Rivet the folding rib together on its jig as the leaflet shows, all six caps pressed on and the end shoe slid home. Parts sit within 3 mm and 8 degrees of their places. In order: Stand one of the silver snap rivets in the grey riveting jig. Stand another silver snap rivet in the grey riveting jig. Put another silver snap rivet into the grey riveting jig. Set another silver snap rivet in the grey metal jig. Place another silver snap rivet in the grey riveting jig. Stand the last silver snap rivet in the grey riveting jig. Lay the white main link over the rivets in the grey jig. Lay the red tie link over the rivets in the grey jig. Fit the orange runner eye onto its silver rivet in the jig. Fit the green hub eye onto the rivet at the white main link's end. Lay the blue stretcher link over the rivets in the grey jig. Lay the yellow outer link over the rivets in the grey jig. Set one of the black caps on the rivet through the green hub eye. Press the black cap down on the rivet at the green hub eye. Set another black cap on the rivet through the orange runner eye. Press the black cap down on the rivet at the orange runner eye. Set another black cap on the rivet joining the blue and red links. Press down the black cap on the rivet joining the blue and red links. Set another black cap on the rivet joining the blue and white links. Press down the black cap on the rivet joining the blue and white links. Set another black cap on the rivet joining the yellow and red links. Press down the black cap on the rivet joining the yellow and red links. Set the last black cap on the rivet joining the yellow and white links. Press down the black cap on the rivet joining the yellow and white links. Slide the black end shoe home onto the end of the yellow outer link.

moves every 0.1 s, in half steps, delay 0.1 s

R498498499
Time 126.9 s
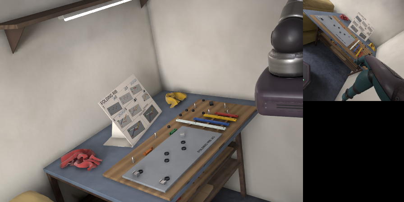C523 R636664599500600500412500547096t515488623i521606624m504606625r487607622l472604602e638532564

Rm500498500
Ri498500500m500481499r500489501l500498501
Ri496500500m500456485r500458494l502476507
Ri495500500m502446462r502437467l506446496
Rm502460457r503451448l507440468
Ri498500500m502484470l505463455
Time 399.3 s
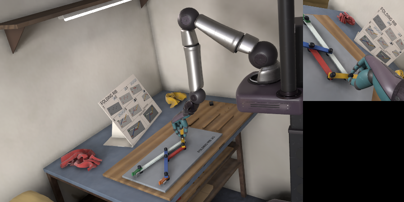C523 R500711622504600499410504544004t515532624i516559626m507544570r490541562l478540556e529571622

R503510500
R502508501t500503499i501497499m500500499
Rt500501500i500499500m500500499
Rt500499500i500501500m500500501
Rt500497500i499503500m500500501
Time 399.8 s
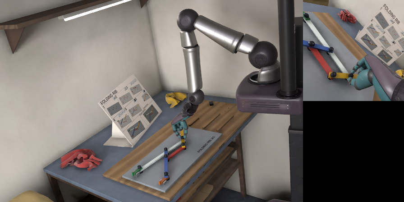C523 R500713622505600499410505544006t515531625i516560626m507544570r490541562l478540556e529573622

Rt500495500i499505500
Ri499506500m500500502r500500502l500500501
Rt500499500l500500502
Rm499500502r500500502
Rm499500502r500500502
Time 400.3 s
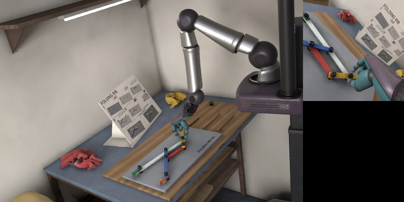C523 R500713622505600499410505544012t515527624i515566626m506544573r490541565l478540558e529573622

hold
Rm500500501r500499501l501499501
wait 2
R504492501501500506500
R506484499502500510500t500505500i501494500
R506480499502500510500
R504482498t500505500i501493500
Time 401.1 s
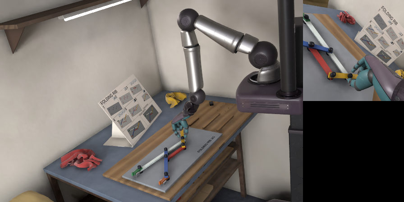C523 R500711622501600500410501544007t515531625i516562626m506544574r490540566l479539559e529572622

Rt500505500i501493500
Rt500505500i501494500
R502500501t500505500i501493500
R503506500t500505500i500495499
R503510500t500505500
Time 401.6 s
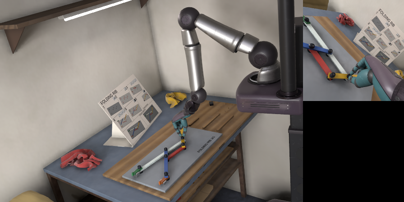C523 R500710621500600500410501544000t515538625i517552626m506544574r490540566l479539559e530572623

R503512500t500505500
R503514500t500503499i501497499m500500499
R503518500m500500498r500500498l500500499
R506520499r500501498l500500498
R506520499m500500498
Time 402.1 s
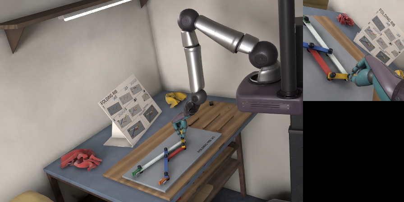C523 R500712622500600500410500544000t515538625i517551625m506544572r490540564l479539558e529573623

Rr500500499
hold
R507510498
R507502498t500503499
R506496499t500501500i500499500
R504490498t500499500i500501500
Rt500496500i500503500
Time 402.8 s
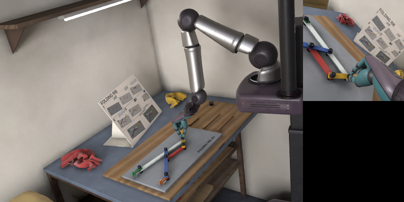C523 R500711622500600500410500544000t515538625i517552625m506544571r490540563l479539557e530572623

Rt500494500i499506500
R503506500t500490500i498513500m500500502r500500501l500500501
R502516501r500500502l500500502
R502520501m500500502
R502518501e496520515
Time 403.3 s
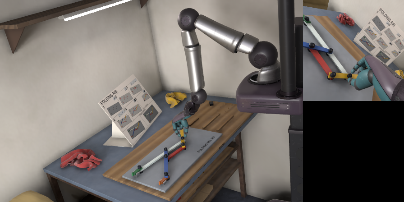C523 R500712621500600500410500544011t515528625i516564625m506544573r490540565l479539559e529574623

Rm500500501r500500501e498514512
hold
hold
Rt500507500i500496500
hold
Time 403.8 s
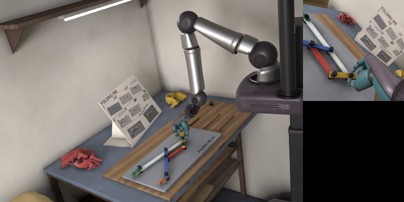C523 R500714621500600500410500544011t515529625i515564625m506544574r490540566l479539559e528575624

Rt500506500i500495500
Rt500506499i500495500
Rt500502499i500499500
Rt500504499i500498499m500500499r500500499l500500499
Rm500500498r500500498
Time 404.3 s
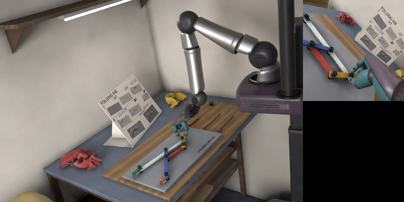C523 R500714621500600500410500544005t515533625i515561626m506544574r490540566l479539559e529575624

Rm500500497l500500498
Rr500500498
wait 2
R503496500
R503494500
hold
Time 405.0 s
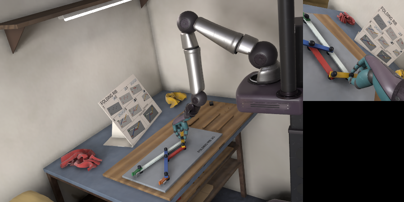C523 R500714621500600500410500544004t515534625i515561625m506544571r491540563l478539557e529575624

hold
R502496501
hold
hold
hold
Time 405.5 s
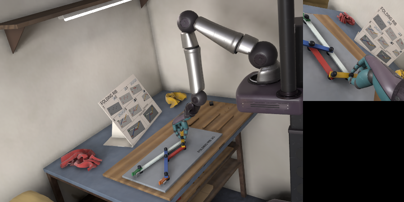C523 R500713621500600500410501544004t515533625i515561625m506544571r491540563l478539557e529575624

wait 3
R503500500
R503504500t500502499
Rt500501500i500499500
Rt500499500i500501500
Rt500497500i500504500
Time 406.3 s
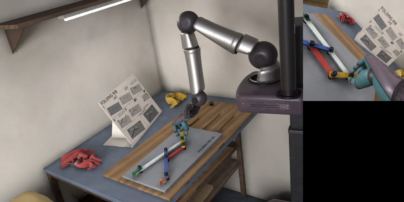C523 R500714621500600500410500544005t515533625i515562626m506544571r491540563l478539557e528575624

Rt500495500i500506500
Rt500495500i499504500
Ri499501500m500500502r500500501l500500501
Rr500500502l500500502
hold
Rt500500499m500500501r500500502
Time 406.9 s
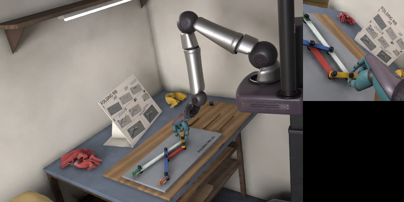C523 R500714621500600500410500544013t515527625i515566626m506544573r491540565l478539559e528575624

Rm500500501l501500501
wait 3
R505488509499506502500t500496501i500504500
R509478518499512502500
R518474532500524500500t500497500
R526480544500532500500
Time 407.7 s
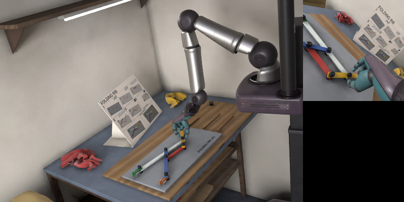C523 R501712624500600499413500550018t515524625i515570626m506544574r491540566l479539560e530573625

R530488555500540500500
R532494562500546500500
R534496566500550500500
R536498567500550500500
R536498567501550498500
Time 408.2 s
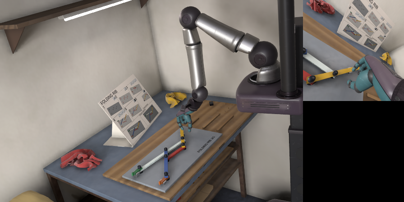C523 R508710636500600499433501574019t515524624i515570626m506544574r491540566l479539560e532571626

R536500567501550498500
R534500566501550498500
R536500567500550500500
R536500567500550500500
R536498567502550501500
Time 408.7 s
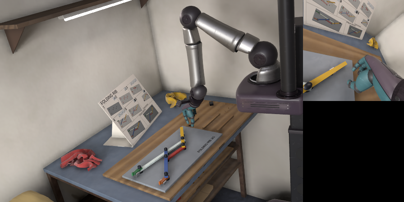C523 R514710650500600499464501593019t515524624i515570626m506544574r491540566l479539560e533571626

R534498566500550500500
R536498567501550498500
R534500566500550500500e501504506
R534500566500550500500
R536500567500550500500
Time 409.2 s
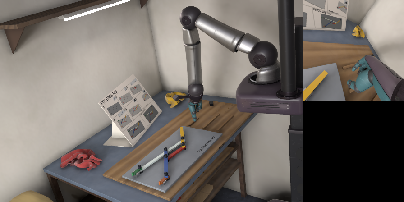C523 R521710664499600499499501600019t515524624i515570626m506544574r491540566l479539560e533572627

R536498567501548498500
R536498567501550498500
R535500565500550500500
R537500566500550500500
R537500566500550500500
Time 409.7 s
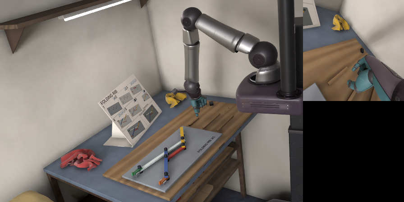C523 R528710678499600500534501594019t515524624i515570626m506544574r491540566l479539560e535574632

R536498567500550500500
R534500566498550499500
R537500566498550499500
R535500565500550500500
R537498566500550500500
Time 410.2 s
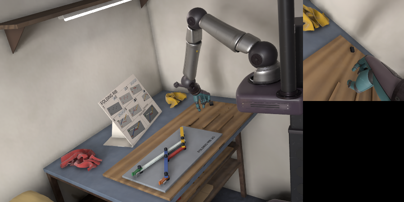C523 R535710692500600499565501576019t515524624i515570626m506544574r491540566l479539560e542577645

R534498566500550500500
R534500566500548500500
R534500566500548500500
R535500565500550500500
R534500566500550500500
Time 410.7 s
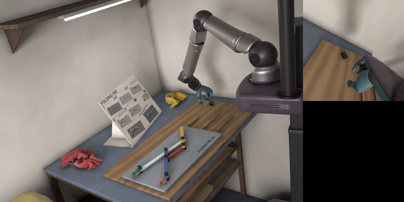C523 R542711706500600500588500548019t515524624i515570626m506544574r491540566l479539560e550584655

R534500566500550500500
R534500566500548500500
R534500563500548500500
R533502560500546500500
R530506552500540500500
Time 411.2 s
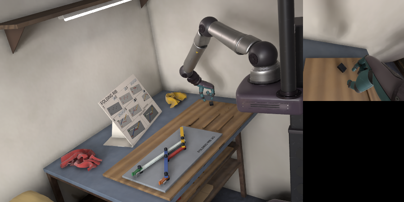C523 R549711720500600499599500515019t515524624i515570626m506544574r491540566l479539560e557595663

R524510543500534500500
R517516529500524500500
R511518519500516500500
R507514508
R503508503
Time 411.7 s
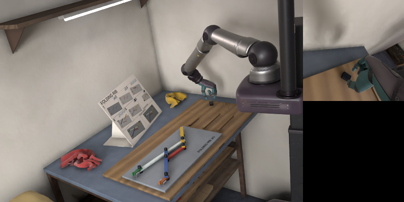C523 R552714727500600499600500497019t515524624i515570626m506544574r491540566l479539560e559606667

hold
hold
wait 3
R500498497e492498494
hold
hold
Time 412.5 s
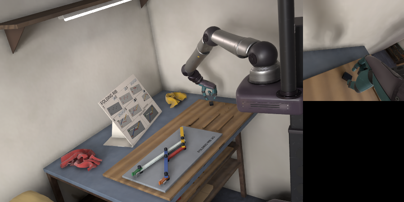C523 R552715727500600499600500497019t515524624i515570626m506544574r491540566l479539560e559606667

R501498496
hold
hold
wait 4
R501510498
R500522500503500500500
